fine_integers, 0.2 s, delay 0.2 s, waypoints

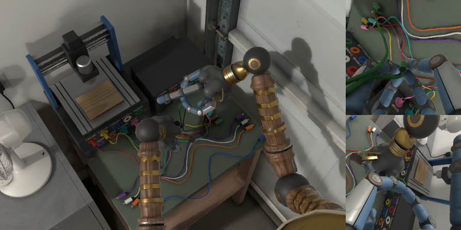R 742 -251 1141, 37 69 -63, 93 -26 25, 0, tips 0 -7 164, 129 0 171, 0 8 164, -115 0 177. L 769 -213 916, 22 -42 -88, -96 5 -26, 17, tips 0 23 177, 15 -5 174, -2 -14 174, -8 4 171. Base. Camera 157 167 2301, 42 -27 -87, -58 -81 -3
74167,-25131,114095,-19627,-16760,-11494,0,0,-658,16436,12878,-4,17127,2,828,16448,-11518,-4,17721,76887,-21314,91605,19647,-21816,7073,1731,0,2301,17652,1548,-509,17408,-194,-1390,17380,-768,371,17082,0,0,0

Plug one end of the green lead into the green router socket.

75421,-25785,114095,-16328,-19002,-10325,0,0,290,15669,12938,4,17062,-1,-657,15280,-11526,-4,17714,76678,-20918,91605,16782,-23999,8703,1653,0,2311,17638,1548,-509,17508,-182,-1410,17366,-702,395,17088,-4,5,0
